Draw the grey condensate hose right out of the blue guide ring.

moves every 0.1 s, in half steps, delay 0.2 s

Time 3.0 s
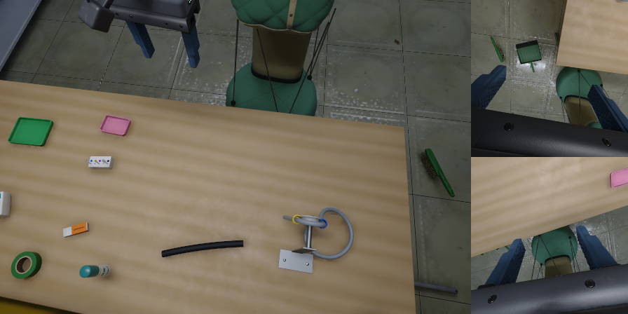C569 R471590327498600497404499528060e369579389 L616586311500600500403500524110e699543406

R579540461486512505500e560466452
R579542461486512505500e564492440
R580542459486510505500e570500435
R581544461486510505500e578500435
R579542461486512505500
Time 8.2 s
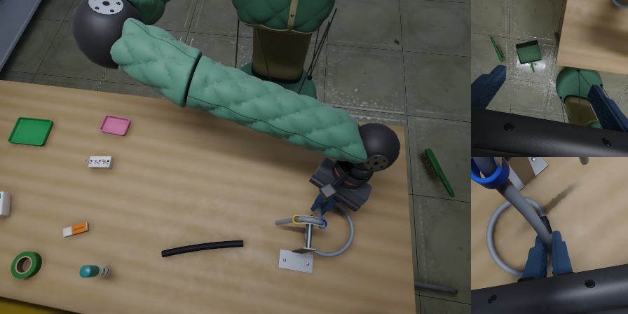C569 R540666280472589465419498559008e440586343 L616586311500600500403500524110e698542406

R469518572519480494500
R465516571519480494500
R462514569518480493500
R460512567518480493500
R457512565518480493500
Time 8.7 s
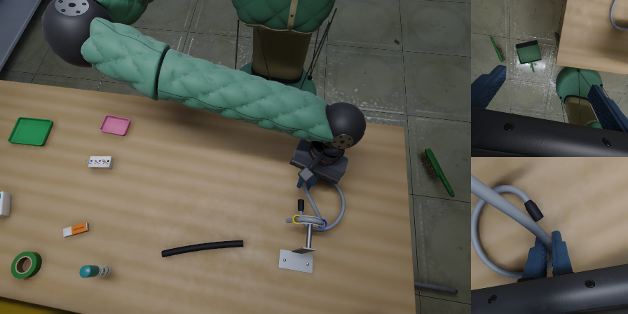C569 R533670296483595473409496542008e424589347 L616586311500600500403500524110e699542406

R455510564519480494500
R452506559516480495500
R453504557516480495500
R452506554516480495500e447516528
R456506549514482495500
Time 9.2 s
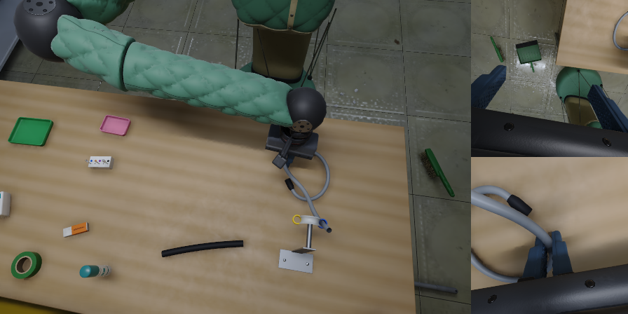C569 R523672311492599485403496525008e406593355 L616586311500600500403500524110e699542406

R458506543514486495500
R467504535511488496500
R475500524507490498500
R485500514506494499500
hold
